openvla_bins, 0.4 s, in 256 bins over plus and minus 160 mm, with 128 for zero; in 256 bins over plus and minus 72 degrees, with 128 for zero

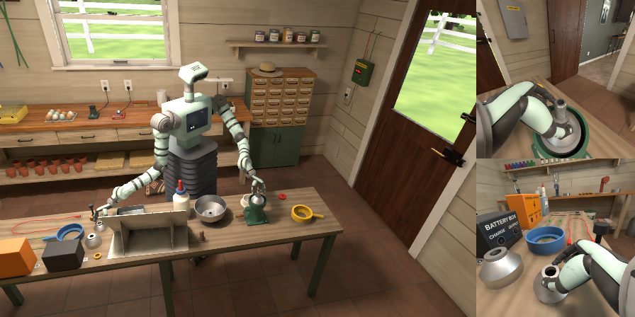R -808 373 1625, -1 96 -27, -100 -3 -6, 15, tips 13 20 104, 13 58 105, 5 37 54. L 121 212 1674, -9 98 -17, -100 -9 2, 30, tips 13 -10 104, 12 -69 105, 5 -36 62. Base. Camera 1274, 5 -84 -54

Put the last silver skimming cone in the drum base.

150 75 85 130 103 112 0 128 128 128 128 128 128 128 128 128 139 79 142 125 123 124 93 128 128 128 128 128 128 128 128 128 128 128 128
